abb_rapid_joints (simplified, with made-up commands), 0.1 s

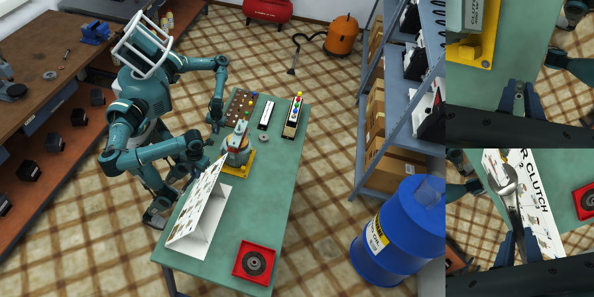R joints 127 64 -109 100 -72 101 -43, 430 -346 1101, 0 0 -100, 98 -20 0, 17. L joints 73 46 -95 122 -109 82 -11, 349 152 832, -1 0 -100, -100 -3 1, 16. Torso joints 384. Base. Camera 737 -1047 2150, -18 63 -76, 95 32 4
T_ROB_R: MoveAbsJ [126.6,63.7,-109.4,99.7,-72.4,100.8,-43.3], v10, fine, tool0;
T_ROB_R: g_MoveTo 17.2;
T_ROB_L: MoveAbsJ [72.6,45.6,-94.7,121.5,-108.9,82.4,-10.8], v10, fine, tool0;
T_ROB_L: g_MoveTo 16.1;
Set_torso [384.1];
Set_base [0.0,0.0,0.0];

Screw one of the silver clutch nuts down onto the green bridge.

T_ROB_R: MoveAbsJ [126.7,63.6,-109.4,99.5,-72.3,100.9,-43.4], v20, fine, tool0;
T_ROB_R: g_MoveTo 0.0;
T_ROB_L: MoveAbsJ [77.3,43.3,-88.5,123.3,-100.8,89.6,16.9], v400, fine, tool0;
T_ROB_L: g_MoveTo 0.0;
Set_torso [383.3];
Set_base [0.0,0.1,0.0];
